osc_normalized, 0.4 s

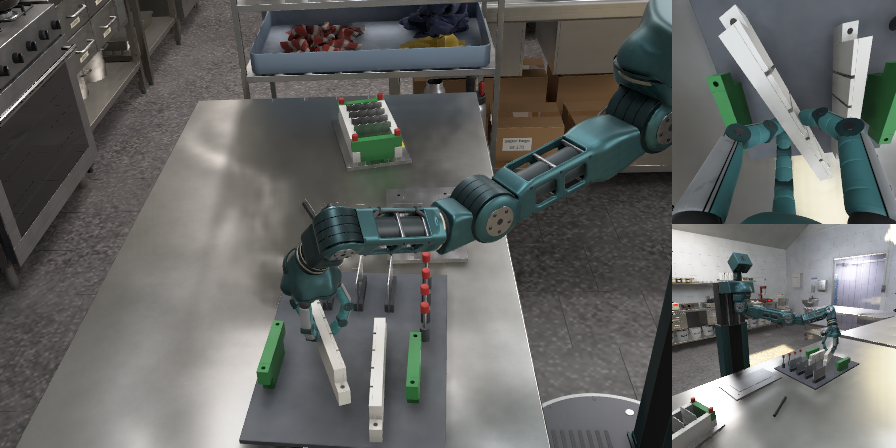R 645 259 110, 0 0 -100, -76 65 0, 12, tips 0 -7 152, 24 14 152, -6 3 152. Base. Camera 490 1200 953, 9 -83 -55, -100 -7 -6

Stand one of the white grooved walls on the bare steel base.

[0.001, -0.005, 0.113, 0.000, 0.000, 0.000, 1.00, 0.000, 0.031, -0.021, -0.032, -0.019, -0.025, 0.035, -0.024, -0.033, 0.000, 0.000, 0.000]
